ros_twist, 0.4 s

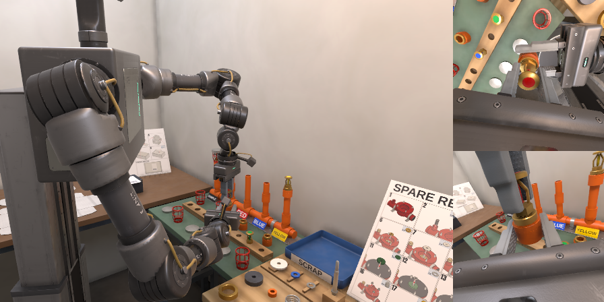R 402 207 185, 31 95 0, 95 -31 0, 37. L 398 198 233, 0 0 -100, -58 -81 0, 28. Base. Camera 268 -837 668, 12 96 -25, 99 -12 1

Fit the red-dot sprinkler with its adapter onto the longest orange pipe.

right_twist: {linear: {x: 0.000, y: 0.000, z: 0.000}, angular: {x: 0.00, y: 0.00, z: 0.00}}
right_gripper: {position: 0.031}
left_twist: {linear: {x: 0.001, y: -0.001, z: 0.000}, angular: {x: -0.01, y: 0.00, z: -1.99}}
left_gripper: {position: 0.000}
cmd_vel: {linear: {x: 0.000, y: 0.000}, angular: {z: 0.000}}
